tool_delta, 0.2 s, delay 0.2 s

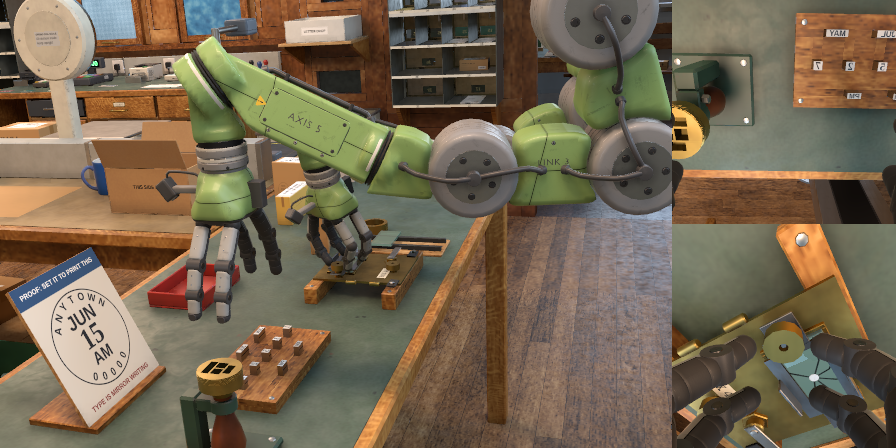R -17 469 1282, 17 97 16, -68 0 74, 32, tips 18 -24 147, 18 24 147, -18 24 146, -18 -24 147. L -146 350 879, 0 100 0, 33 0 94, 126, tips 18 74 147, 18 -74 147, -18 -74 147, -18 74 147. Base. Camera 535, -2 30 95, 100 7 0

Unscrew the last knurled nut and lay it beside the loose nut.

R501498503502501511499t500499500i500500500m500500500r500501499 L500500500 B500500500
